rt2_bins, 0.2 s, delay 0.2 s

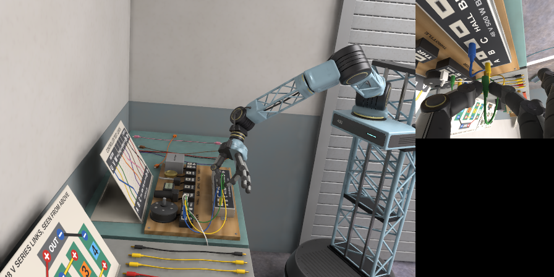R 861 115 957, 46 47 -75, -64 76 8, 6, tips 0 -14 175, 30 95 176, 0 15 177, -30 95 176. Base. Camera 1529 1371 1612, -40 -86 -32, -92 39 8

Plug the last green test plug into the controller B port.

0 128 128 127 128 128 128 255 128 128 128 128 128 128 128 128 128 128 128 128 128 128 128
